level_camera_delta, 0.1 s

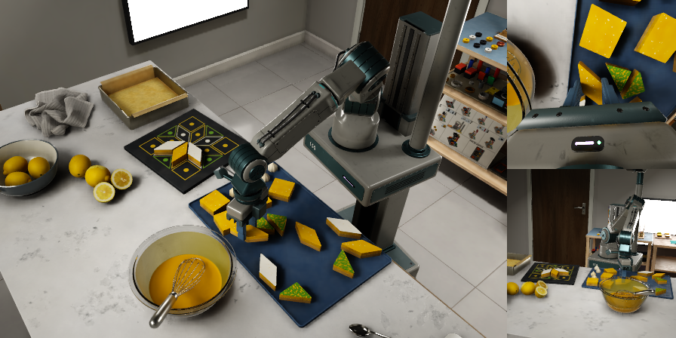R -9 945 819, -1 100 0, 57 1 82, 37. Base. Camera 1004, 0 67 74, 100 -1 0

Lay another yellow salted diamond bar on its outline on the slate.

R484485527500501500498
